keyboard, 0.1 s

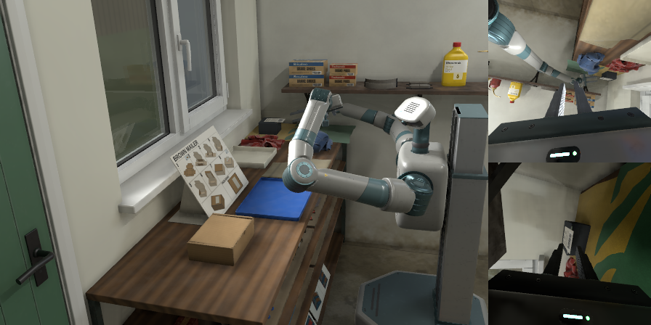R 247 725 2702, -92 27 30, 25 96 -8, 32. L 339 524 1982, 28 46 84, -94 29 16, 22. Base. Camera 821, -2 34 94, 100 6 0

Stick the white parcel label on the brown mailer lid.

R> a12 f7 w3
